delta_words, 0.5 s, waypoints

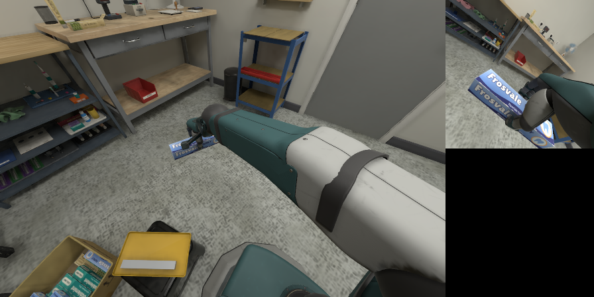R -102 411 397, -9 99 10, -49 -13 86, 41, tips 16 17 125, 21 73 125, 4 73 126. Base. Head 35 49. Camera 1129, 0 75 66, 100 0 0

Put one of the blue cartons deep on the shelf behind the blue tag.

R up 1 close 15t501514498i500493498m500495499 B420506412 E496500
